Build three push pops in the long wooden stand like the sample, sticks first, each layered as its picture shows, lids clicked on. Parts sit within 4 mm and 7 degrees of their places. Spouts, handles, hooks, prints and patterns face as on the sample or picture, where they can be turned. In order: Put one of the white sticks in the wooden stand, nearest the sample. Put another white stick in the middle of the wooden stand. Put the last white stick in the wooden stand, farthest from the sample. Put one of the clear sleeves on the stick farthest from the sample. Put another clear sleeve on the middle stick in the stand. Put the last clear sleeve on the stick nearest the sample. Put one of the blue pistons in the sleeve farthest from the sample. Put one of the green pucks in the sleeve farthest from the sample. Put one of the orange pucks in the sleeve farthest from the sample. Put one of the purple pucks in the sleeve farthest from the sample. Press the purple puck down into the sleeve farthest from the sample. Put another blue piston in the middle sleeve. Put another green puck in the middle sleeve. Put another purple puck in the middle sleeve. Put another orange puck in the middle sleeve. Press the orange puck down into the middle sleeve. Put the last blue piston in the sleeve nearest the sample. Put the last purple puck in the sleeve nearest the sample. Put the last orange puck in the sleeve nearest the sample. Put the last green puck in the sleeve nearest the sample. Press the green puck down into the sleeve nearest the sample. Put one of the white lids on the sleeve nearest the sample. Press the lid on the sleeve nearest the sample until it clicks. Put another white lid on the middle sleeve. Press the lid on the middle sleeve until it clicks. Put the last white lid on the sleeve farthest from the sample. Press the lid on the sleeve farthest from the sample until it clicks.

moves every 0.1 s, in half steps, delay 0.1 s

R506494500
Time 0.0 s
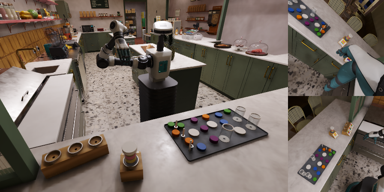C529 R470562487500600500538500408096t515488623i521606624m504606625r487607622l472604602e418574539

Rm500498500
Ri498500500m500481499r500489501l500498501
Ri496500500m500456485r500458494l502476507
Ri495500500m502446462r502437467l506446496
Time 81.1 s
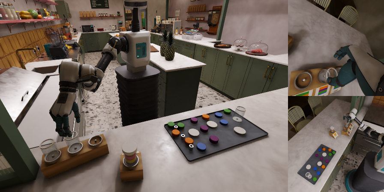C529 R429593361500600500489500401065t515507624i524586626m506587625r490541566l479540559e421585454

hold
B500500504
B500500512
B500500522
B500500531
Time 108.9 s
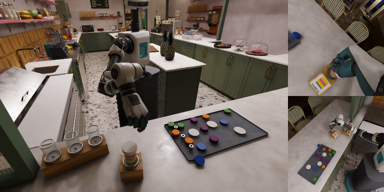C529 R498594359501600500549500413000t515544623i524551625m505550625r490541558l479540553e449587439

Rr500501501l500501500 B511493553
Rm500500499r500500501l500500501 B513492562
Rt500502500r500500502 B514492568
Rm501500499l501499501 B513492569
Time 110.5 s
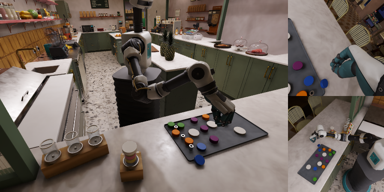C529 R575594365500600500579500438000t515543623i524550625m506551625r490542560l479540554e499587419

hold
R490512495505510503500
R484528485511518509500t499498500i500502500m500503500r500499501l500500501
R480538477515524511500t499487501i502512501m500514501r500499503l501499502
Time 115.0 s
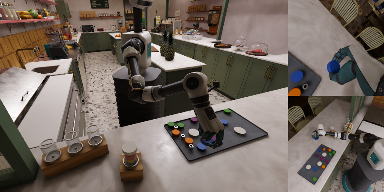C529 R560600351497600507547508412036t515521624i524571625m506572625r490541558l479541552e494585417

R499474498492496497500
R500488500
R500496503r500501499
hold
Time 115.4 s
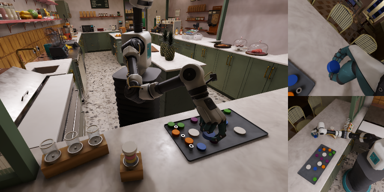C529 R559594350500600500550500413036t515521624i524571625m506572625r490542557l478542551e490583415

hold
B500500494
B500500484
B500500472
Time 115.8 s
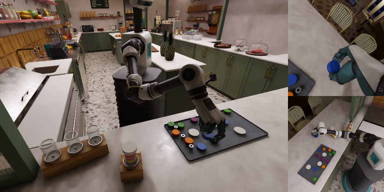C529 R557594349500600500549500413036t515521624i524571625m506572625r490542556l478542551e490583415

B500500462
B500500452
B500500443
B500500435
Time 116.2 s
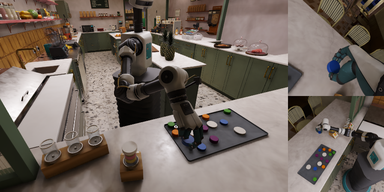C529 R534594343500600500538500407036t515521624i524571625m506572625r490542556l478542551e477583416

B500500430
B500500425
B500500422
B500500423
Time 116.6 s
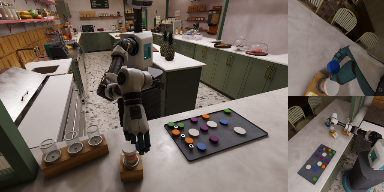C529 R492594338500600500517500401036t515521624i524571625m506572625r490542556l478542551e453583422

B500500423
B500500424
B500500428
B500500435
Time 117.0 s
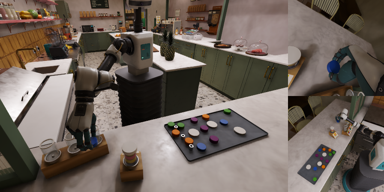C529 R448594344500600500494500400036t515521624i524571625m506572625r490542556l478542551e429583435

B500500442
B500500450
B500500460
B500500471
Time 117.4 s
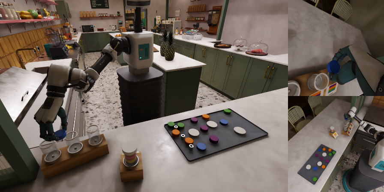C529 R417594354500600500477500403036t515521624i524571625m506572625r490542556l478542551e413583448

B500500482
B500500492
hold
hold
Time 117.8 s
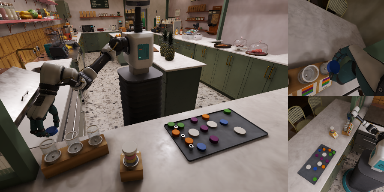C529 R408594358500600500472500404036t515521624i524571625m506572625r490542556l478542551e408583453

R489500491500490500500
R477506483500482500500
R473512481500480500500
R480516486498482501500
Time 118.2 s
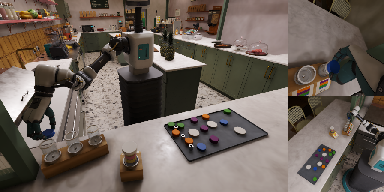C529 R405595355500600500481500402036t515521624i524571625m506572625r490542556l478542551e407581452

R489508494498490501500
hold
R503496503
hold
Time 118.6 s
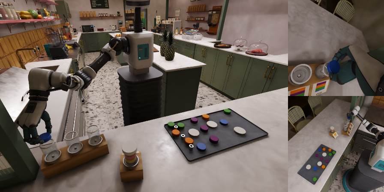C529 R403597353500600500487500401036t515521624i524571625m506572625r490542556l478542551e407580452

hold
hold
R498496504
hold
R498494504
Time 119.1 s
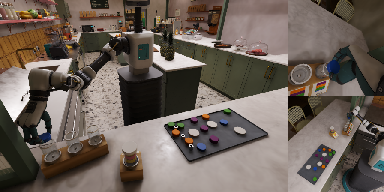C529 R403598354500600500487500401036t515521624i524571625m506572625r490542556l478542551e407581452

hold
hold
hold
R503512503t504531490i498483495m500486496
R504528502t505540484i497478493m499481493
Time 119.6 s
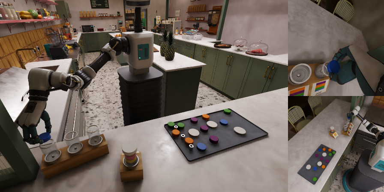C529 R403597354500600500487500401036t515521624i524571625m506572625r490542556l478542551e406580452

R501530502t505541483i497477493
R501520502m500481493
R503508503
hold
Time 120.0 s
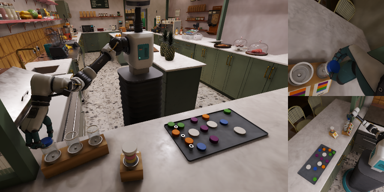C529 R403603353500600500487500401034t516522624i524571625m505572625r490542556l478542551e407582454

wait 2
Rt502522494i498488497m500490497
Rt501500500i500499500m500499500
Rt500498500i500502500m500502500
Rt500497500i500504500m500504500
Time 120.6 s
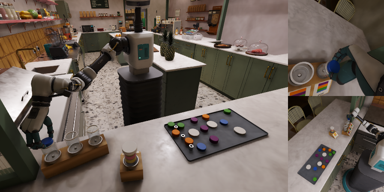C529 R403604353500600500487500401036t516521624i525572625m506572625r490542556l478542551e406583454

Rt500490500i500510500m500511501r500499502l500499501
Rt499490500i499510500m500513501r500497503l500499504
R500498503t499495500i499505500r500499506l500499503
Ri499500500m500499500r500499504l501499505
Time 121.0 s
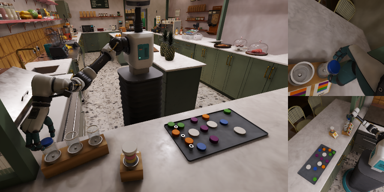C529 R403604354500600500487500401055t516512624i525581626m506583625r490541558l478541553e406583454

R503484503t500502500
R503464503t500501500m500496500r500500502l501499504
R514450507500496500500r500500502l500500502
R533448511500494500500r500500502l500500502
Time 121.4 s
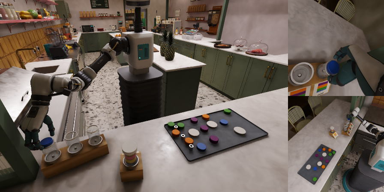C529 R403601353500600500487500401055t515512624i524582626m506582625r490540563l479539558e407582453

R558456518500490500500r500500502
R579466524500486500500r500500502
R592476526500484500500
R595486526500484500500
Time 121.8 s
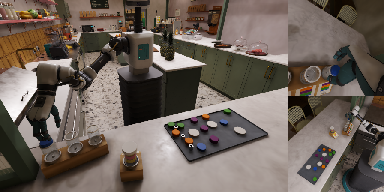C529 R414593356500600500494500400055t515512624i524581626m506582625r490540565l479539560e409582452

R582496524500486500500
R561504518502490499500
R539504511
R517500507500498500500
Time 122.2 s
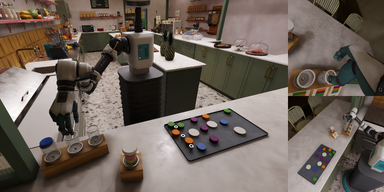C529 R431592361500600500504500400055t515512624i524581626m506582625r490540566l479539560e416588451

hold
hold
hold
B500500501
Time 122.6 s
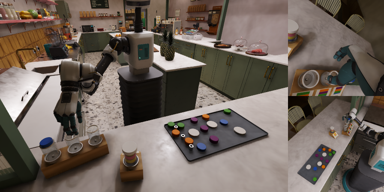C529 R433592361500600500505500400055t515512624i524581626m506582625r490540566l479539560e417589451

B500500507
B500500516
B500500524
B500500532
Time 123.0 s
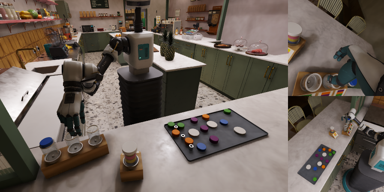C529 R439592360500600500508500400055t515512624i524581626m506582625r490540566l479539560e419589449

B500500540
B500500548
B500500555
B500500560
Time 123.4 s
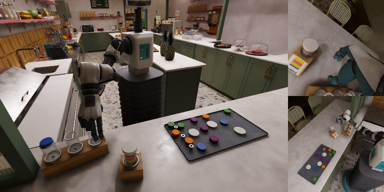C529 R461592354500600500521500402055t515512624i524581626m506582625r490540566l479539560e429589441

B500500565
B500500570
B500500574
B500500577
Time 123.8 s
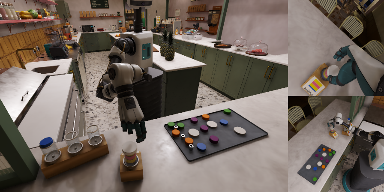C529 R498592351500600500540500409055t515512624i524581626m506582625r490540566l479539560e448589430

B500500581
B500500582
B500500583
B500500582
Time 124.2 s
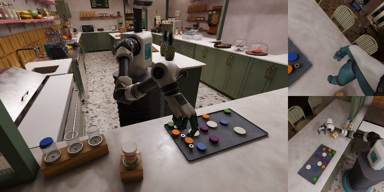C529 R536592356500600500559500419055t515512624i524581626m506582625r490540566l479539560e474589422

B500500582
B500500580
B500500576
B500500572
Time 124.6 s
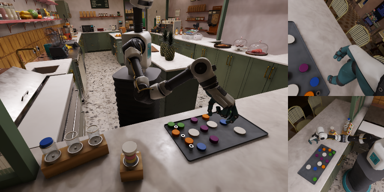C529 R583592375500600500579500438055t515512624i524581626m506582625r490540566l479539560e502589421

B500500568
B500500563
B500500557
B500500551
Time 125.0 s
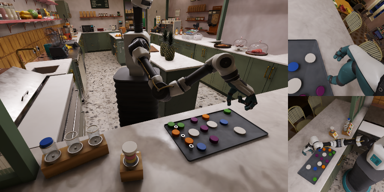C529 R612592396500600500590500455055t515512624i524581626m506582625r490540566l479539560e524589425

B500500544
B500500537
B500500529
B500500520
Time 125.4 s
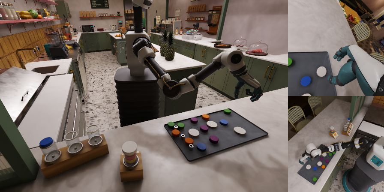C529 R629592412500600500594500467055t515512624i524581626m506582625r490540566l479539560e539589430

B500500512
hold
hold
hold
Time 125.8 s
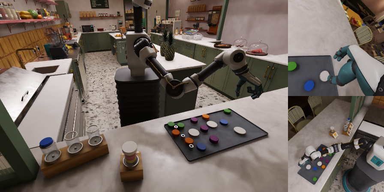C529 R632592416500600500595500470055t515512624i524581626m506582625r490540566l479539560e543589432

hold
hold
R500516518
R500538537500496500500
R503560555500492500500
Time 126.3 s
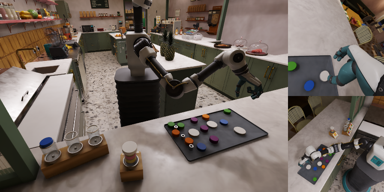C529 R632594417500600500595500470055t515512624i524581626m506582625r490540566l479539560e543590433

R504572565500490500500
R504580571500488500500
R504580571500486500500
R504580571500484500500
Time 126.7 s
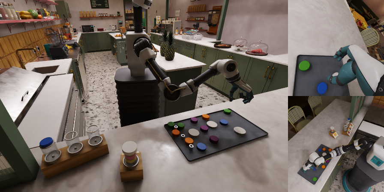C529 R633609430500600500597500477055t515512624i524581626m506582625r490540566l479539560e540600441

R504576568500486500500
R503560558500490500500
R503540543502494499500
R500520524502496499500
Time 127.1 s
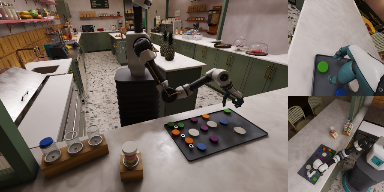C529 R635625444500600500599500487055t515512624i524581626m506582625r490540566l479539560e538609454

hold
hold
R498496501
hold
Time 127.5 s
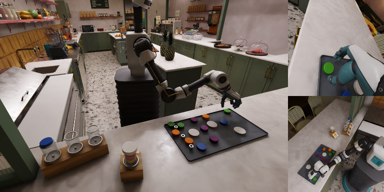C529 R635629446500600500599500489055t515512624i524581626m506582625r490540566l479539560e537611456

hold
hold
R501496504
hold
hold
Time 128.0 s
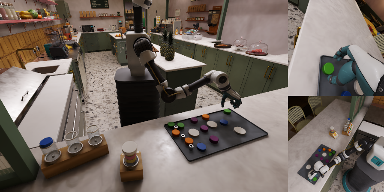C529 R635629447500600501599500488055t515512624i524581626m506582625r490540566l479539560e538611457

hold
R498516504
R500536506
R498544504
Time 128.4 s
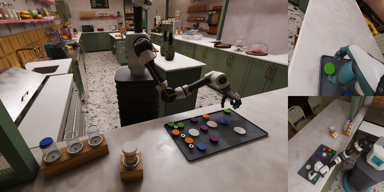C529 R636631447500600501599500488055t515512624i524581626m506582625r490540566l479539560e538611457

R497538503497500500500
R497524503
hold
hold
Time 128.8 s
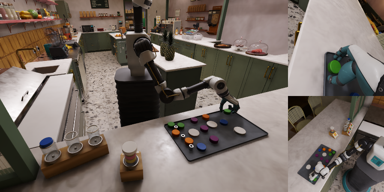C529 R636639447500600500599500489055t515512624i524581626m506582625r490540566l479539560e536613459

hold
Rt500505500i500495500m500495500
hold
Rt500505500i500495500m500495500
Rt500504500i500495500m500495500
Rt500504500i500494500m500495500
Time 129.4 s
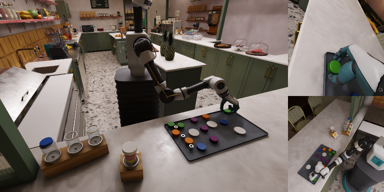C529 R636639447500600500599500488045t515516624i524577626m506577625r490540566l479539560e536613459

Rt500504500i500494500m500495500
Rt499504500i500494500m500495500
Rt500503499i500498499m500498499
Rt501510498i500496499m500496498r500500498l500500498
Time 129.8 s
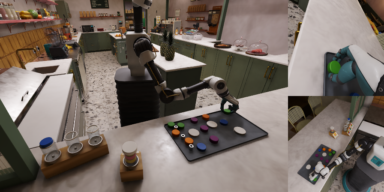C529 R636639447500600500599500488038t515519625i524570626m506572626r490540566l479539560e536613459

Rt501517496i499494498m500494497r500500497
R499484498t501518496i499492498m500492497r500500497l501500497
R498462494i499491498m500491498r500500497
R497438481500502500500r500500497l501501498
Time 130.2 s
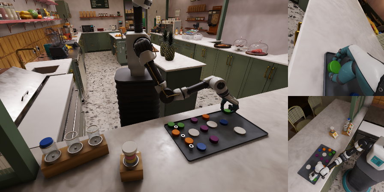C529 R636638447500600500599500488035t515521624i524570625m506571625r490540563l479539558e536613459

R493420461500504500500r500500497l500500498
R491414444500506500500r500500497l500500498
R490416434500506500500
R489418427500506500500r500501497l500501498
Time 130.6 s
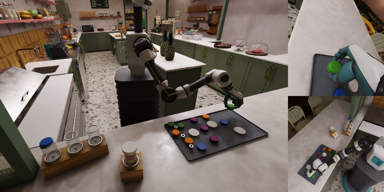C529 R635625441500600499599500486035t515521624i524570625m507571625r490540560l479540555e538607450

R491422426500506500500
R489424424500508500500
R488426423500508500500t502517496m499491497r500501499l500501498
R490430421500506500500
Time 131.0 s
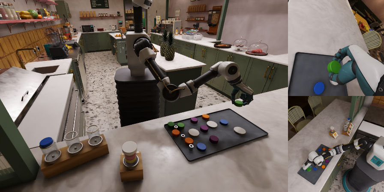C529 R633607422500600500598500481035t515521624i524570625m507571625r490541557l478541553e538596435

R490432419500506500500
R490448429500506500500r499502499
R491466441
R494484463499502498500
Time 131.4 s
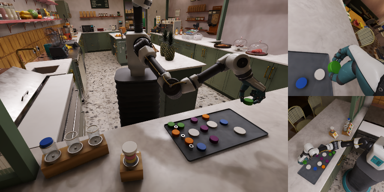C529 R631594405500600500597500476034t516521624i524569625m506571625r490542556l478542551e538584425

R495492486
hold
hold
hold
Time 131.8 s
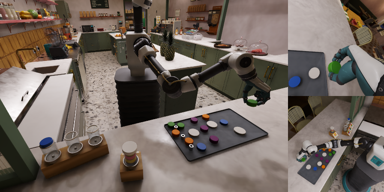C529 R630592400500600500597500475034t516521624i524568625m506571625r490543556l478542551e537581423

B500500498
B500500493
Rt500516497i498494499 B500500484
B500500475
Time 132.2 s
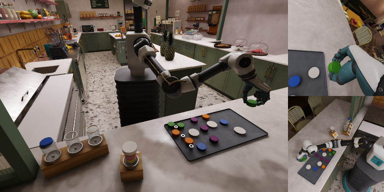C529 R629592399500600500597500475034t516521624i524568625m506571625r490543556l478542551e536581422

B500500467
B500500460
B500500453
B500500446
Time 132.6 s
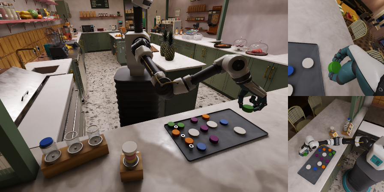C529 R616592387500600500594500465034t516521624i523568625m505571625r490543556l478542551e526581419

Rt499516496m501491497 B500500439
B500500434
B500500429
B500500426
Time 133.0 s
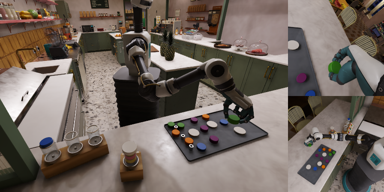C529 R588592367500600500586500449034t515521624i523568625m506571625r490543556l478542551e505581415

B500500421
B500500419
B500500419
B500500417
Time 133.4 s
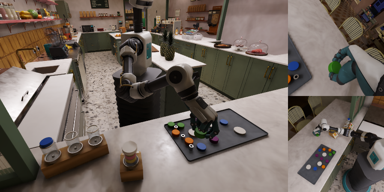C529 R547592349500600500572500430034t515521624i523568625m506571625r490543556l478542551e477581415

B500500418
B500500420
B500500421
B500500424
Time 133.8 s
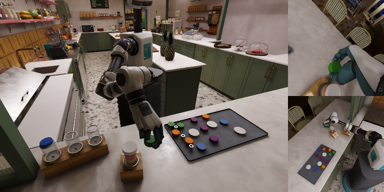C529 R500592342500600500552500415034t515521624i523568625m506571625r490543556l478542551e449581423

B500500429
B500500434
B500500439
B500500445
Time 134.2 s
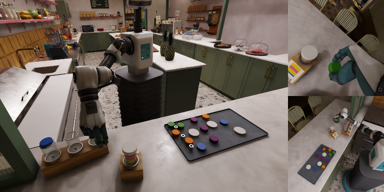C529 R458592345500600500532500405034t515521624i523568625m506571625r490543556l478542551e426581435

B500500450
B500500458
B500500466
B500500474
